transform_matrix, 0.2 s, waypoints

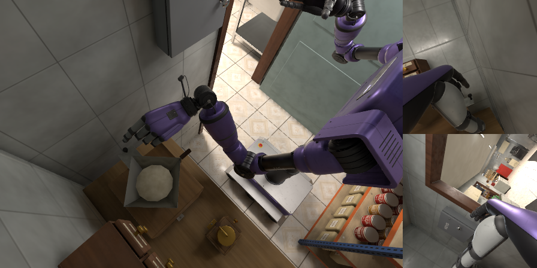R 560 -30 1617, -2 99 16, 100 1 5, 168, tips 26 -18 216, 37 182 218, 7 183 219, -22 184 213, -49 181 180. L 692 801 1261, 31 51 -80, 3 -85 -53, 90, tips 26 -3 218, 26 -161 219, 11 -76 130, -17 -71 116, -38 -68 104. Camera 275 942 2174, 23 -34 -91, -69 -72 9
right matrix: -0.045 0.999 -0.018 0.560 -0.157 0.011 0.988 -0.030 0.987 0.047 0.156 1.617; gripper: 0.168; thumb: 0.026 -0.018 0.216; index: 0.037 0.182 0.218; middle: 0.007 0.183 0.219; ring: -0.022 0.184 0.213; little: -0.049 0.181 0.180
left matrix: 0.950 0.028 0.310 0.692 -0.142 -0.846 0.513 0.801 0.277 -0.532 -0.800 1.261; gripper: 0.090; thumb: 0.026 -0.003 0.218; index: 0.026 -0.161 0.219; middle: 0.011 -0.076 0.130; ring: -0.017 -0.071 0.116; little: -0.038 -0.068 0.104

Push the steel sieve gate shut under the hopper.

right matrix: -0.045 0.999 -0.021 0.560 -0.157 0.014 0.988 -0.030 0.987 0.048 0.156 1.617
left matrix: 0.971 0.002 0.238 0.690 -0.121 -0.857 0.501 0.799 0.205 -0.515 -0.832 1.245; thumb: 0.027 -0.002 0.218; index: 0.027 -0.161 0.219; little: -0.037 -0.068 0.105
